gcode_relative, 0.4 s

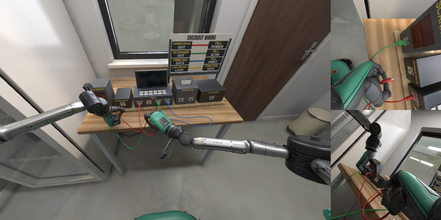R 523 39 867, 58 51 -63, 47 43 77, 0, tips 17 38 107, 19 51 109, 7 45 64, -10 43 56, -22 42 51. L 594 170 862, 60 -59 -54, 7 -63 77, 1, tips 17 -34 106, 19 -56 108, 7 -45 63, -10 -43 56, -22 -42 51. Base. Head -6 34. Camera 151 -9 1283, 73 -8 -68, -10 -100 1

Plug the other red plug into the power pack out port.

T1 G91 G1 X0.6 Y3.1 Z-12.0 A-1.4 B2.2 C1.7 S0.0
T2 G91 G1 X39.3 Y6.7 Z-16.6 A5.2 B-2.5 C-5.1 S0.2
